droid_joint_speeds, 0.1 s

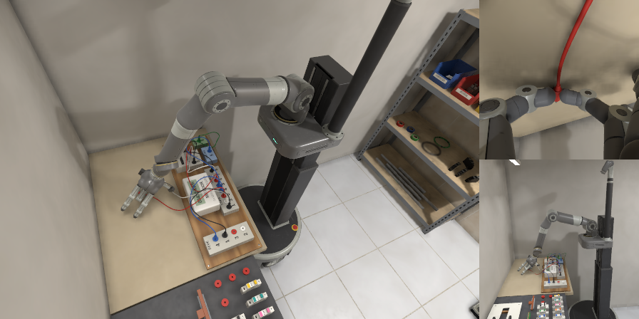R joints -11 67 -16 97 -1 -10 -36, 713 -67 870, 46 -18 -87, 60 78 16, 4, tips 0 -17 158, 30 107 170, 0 11 160, -30 107 171. Torso joints 960. Base. Camera 681 671 1952, -34 -55 -76, -90 41 11

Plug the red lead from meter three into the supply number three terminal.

[0.01, -0.06, 0.00, 0.01, -0.03, 0.06, -0.02, 1.00, 0.000, 0.000, 0.000, 0.000, -0.014, 0.010, 0.000, -0.019, -0.015, 0.000, -0.023, 0.013, 0.000, 0.000, 0.000, 0.00]
